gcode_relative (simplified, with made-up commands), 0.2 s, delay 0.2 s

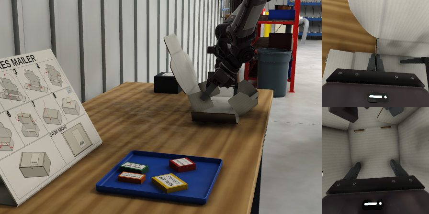R 467 10 18, -1 38 -93, 100 3 0, 89. L 512 125 68, 61 2 -80, 3 -100 0, 3. Base. Camera 259 1650 400, 25 -94 -23, -97 -26 0

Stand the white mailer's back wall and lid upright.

T1 G91 G1 X0.0 Y0.0 Z0.0 A0.0 B0.0 C0.0 S89.7
T2 G91 G1 X-7.5 Y-0.2 Z-7.0 A0.0 B3.4 C0.1 S3.7
